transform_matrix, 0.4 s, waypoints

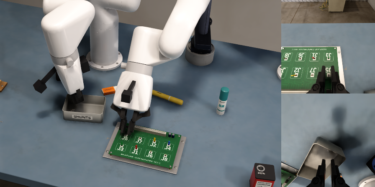R 322 -378 65, -8 14 -99, -86 -51 0, 12. L 417 -214 49, 65 -12 -75, -19 -98 -1, 12. Camera 1351 -144 996, -75 -3 -66, -8 100 4
right matrix: 0.500 -0.862 -0.082 0.322 -0.851 -0.507 0.140 -0.378 -0.162 -0.001 -0.987 0.065; gripper: 0.012
left matrix: 0.734 -0.185 0.653 0.417 -0.142 -0.983 -0.119 -0.214 0.664 -0.005 -0.748 0.049; gripper: 0.012

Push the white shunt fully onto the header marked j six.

right matrix: 0.501 -0.862 -0.076 0.323 -0.852 -0.507 0.133 -0.378 -0.153 -0.001 -0.988 0.033
left matrix: 0.734 -0.186 0.653 0.417 -0.140 -0.983 -0.122 -0.216 0.665 -0.003 -0.747 0.052
